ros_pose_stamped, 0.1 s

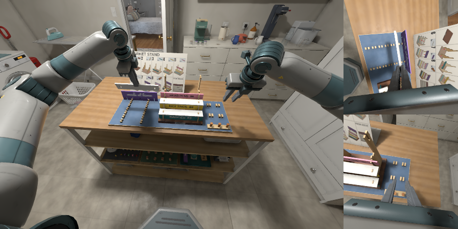R 631 -247 1026, 43 -1 -90, -1 -100 0, 32. L 712 245 1043, 31 0 -95, 95 0 31, 5. Base. Head 4 45. Camera 136 6 1392, 70 5 -71, 7 -100 0
right_pose: {position: {x: 0.6310, y: -0.2471, z: 1.0261}, orientation: {x: 0.975, y: -0.003, z: 0.222, w: 0.003}}
right_gripper: {position: 0.0317}
left_pose: {position: {x: 0.7120, y: 0.2455, z: 1.0429}, orientation: {x: 0.700, y: 0.696, z: 0.112, w: 0.112}}
left_gripper: {position: 0.0049}
base: {forward: 0.0000, left: 0.0000, turn_left: 0.000}
head: {pan: 0.070, tilt: 0.784}

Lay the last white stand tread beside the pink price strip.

right_pose: {position: {x: 0.6316, y: -0.2473, z: 1.0261}, orientation: {x: 0.975, y: -0.003, z: 0.222, w: 0.003}}
left_pose: {position: {x: 0.7008, y: 0.2049, z: 1.0525}, orientation: {x: 0.686, y: 0.680, z: 0.182, w: 0.184}}
left_gripper: {position: 0.0000}
base: {forward: 0.0000, left: -0.0001, turn_left: 0.000}
